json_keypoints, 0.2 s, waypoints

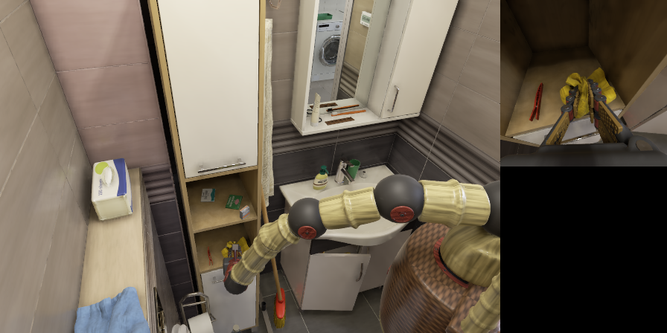R 748 200 38, 67 -56 -49, -63 -77 1, 15. Camera 52 775 1173, 57 -55 -60, -70 -72 0
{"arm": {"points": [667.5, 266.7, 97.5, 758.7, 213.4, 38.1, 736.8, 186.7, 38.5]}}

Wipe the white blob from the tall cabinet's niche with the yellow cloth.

{"arm": {"points": [687.3, 271.0, 93.6, 776.0, 215.3, 33.5, 758.8, 194.1, 33.8]}}
